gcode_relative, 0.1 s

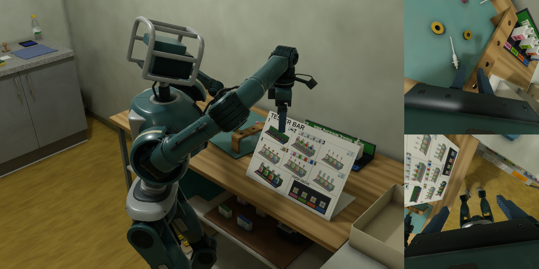R 413 -50 446, 0 0 -100, 0 -100 0, 110. L 250 517 130, 50 12 -85, 80 -43 41, 27. Base. Camera 341 -1232 1073, -13 86 -50, 99 13 -4

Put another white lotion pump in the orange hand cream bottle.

T2 G91 G1 X-8.6 Y-2.6 Z-18.1 A-2.4 B-0.9 C5.8 S26.8
